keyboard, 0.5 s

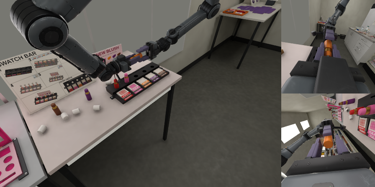R -23 392 750, -73 -1 -68, -1 100 -1, 46. L -43 392 733, 73 1 68, 68 0 -73, 26. Base. Camera 598, -3 67 74, 100 4 0

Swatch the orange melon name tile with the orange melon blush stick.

R> x46 L> f1 z20
